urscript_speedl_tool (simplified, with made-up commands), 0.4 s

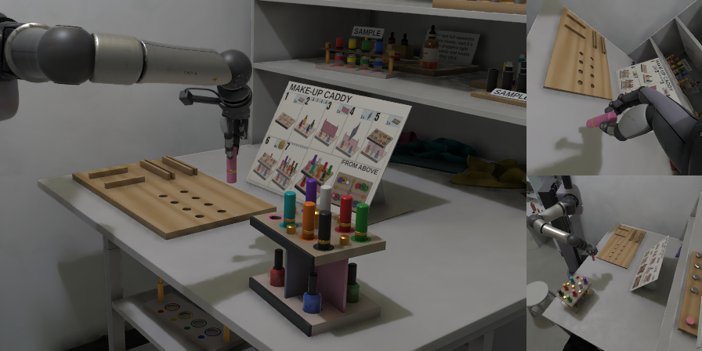R -57 350 1289, 0 100 1, 7 -1 100, 13, tips 13 25 104, 20 50 105, 5 51 105, -8 36 47. Base. Camera 1327, 1 30 96, 100 -2 0

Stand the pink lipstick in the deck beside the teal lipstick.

speedl(in_tool([-0.142, -0.197, -0.020, 0.02, 0.00, 0.36]), a=5)
rq_move(254)
set_thumb([0.000, 0.000, 0.000])
set_index([0.000, 0.000, 0.000])
set_middle([0.000, 0.000, 0.000])
set_ring([0.000, 0.000, 0.000])
set_base([0.000, 0.000, 0.000])
